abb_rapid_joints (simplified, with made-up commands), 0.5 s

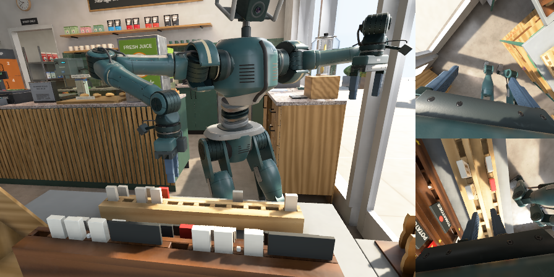R joints 59 100 -81 129 -100 70 -25, 272 -409 126, 0 0 -100, -83 56 0, 26. L joints 97 60 -79 121 -78 103 -118, 373 238 307, 0 0 -100, 0 -100 0, 110. Torso joints 405. Base. Camera 839 -545 414, -87 38 -30, 42 91 -5
T_ROB_R: MoveAbsJ [58.7,100.1,-81.0,129.4,-100.4,69.8,-24.5], v10, fine, tool0;
T_ROB_R: g_MoveTo 25.7;
T_ROB_L: MoveAbsJ [97.2,60.0,-79.3,120.5,-78.0,102.6,-117.7], v10, fine, tool0;
T_ROB_L: g_MoveTo 110.0;
Set_torso [404.7];
Set_base [0.0,0.0,0.0];

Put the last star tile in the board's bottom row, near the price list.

T_ROB_R: MoveAbsJ [57.5,108.1,-92.9,131.3,-106.4,58.4,-28.5], v150, fine, tool0;
T_ROB_L: MoveAbsJ [97.2,60.0,-79.3,120.6,-78.0,102.6,-117.7], v10, fine, tool0;
Set_base [-0.2,0.0,0.0];
